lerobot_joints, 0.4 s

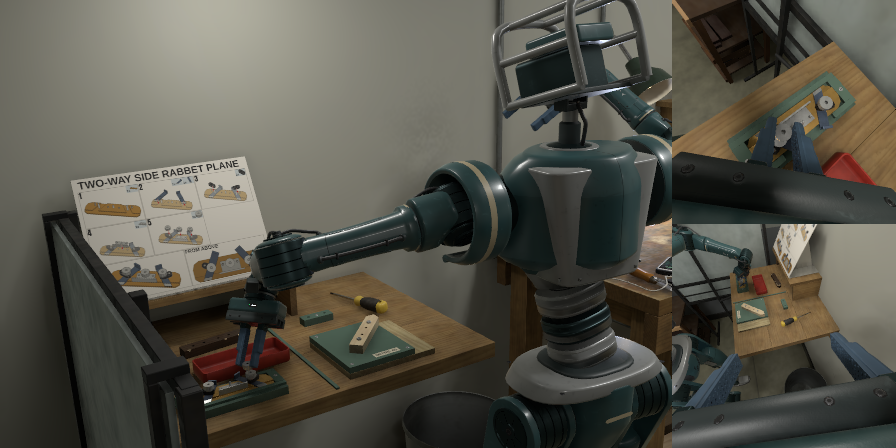R joints 87 60 -48 86 -52 91 -50, 466 -248 456, 14 80 -58, 99 -7 14, 110. L joints 44 79 -63 96 -117 107 152, 296 555 75, -44 42 -79, 70 71 -1, 20. Torso joints 484. Base. Camera -957 913 714, 88 -40 -27, -42 -90 -5
{"right_j1.pos": 87.4, "right_j2.pos": 60.2, "right_j3.pos": -47.7, "right_j4.pos": 86.2, "right_j5.pos": -51.9, "right_j6.pos": 91.4, "right_j7.pos": -50.0, "right_grip.pos": 100, "left_j1.pos": 44.4, "left_j2.pos": 79.2, "left_j3.pos": -63.1, "left_j4.pos": 96.3, "left_j5.pos": -116.8, "left_j6.pos": 106.8, "left_j7.pos": 151.9, "left_grip.pos": 18, "t1.pos": 483.7, "forward.pos": 0.0, "left.pos": 0.0, "turn_left.pos": 0.0}

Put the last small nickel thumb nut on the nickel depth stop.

{"right_j1.pos": 87.4, "right_j2.pos": 60.4, "right_j3.pos": -47.7, "right_j4.pos": 86.3, "right_j5.pos": -51.8, "right_j6.pos": 91.4, "right_j7.pos": -50.1, "right_grip.pos": 100, "left_j1.pos": 48.4, "left_j2.pos": 70.6, "left_j3.pos": -61.3, "left_j4.pos": 74.2, "left_j5.pos": -116.6, "left_j6.pos": 113.9, "left_j7.pos": 153.8, "left_grip.pos": 0, "t1.pos": 483.8, "forward.pos": -0.2, "left.pos": 0.0, "turn_left.pos": 0.0}
